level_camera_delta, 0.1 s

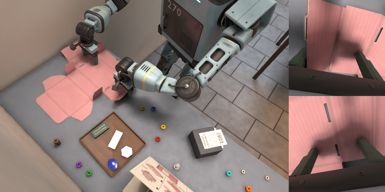R -242 960 823, -1 100 -1, -74 0 67, 90. L -36 959 610, -4 100 3, -73 -5 68, 90. Base. Camera 976, 7 86 51, 100 -8 0

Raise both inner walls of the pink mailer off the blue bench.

R517504497500501499501 L501500501500500500499 B500500500
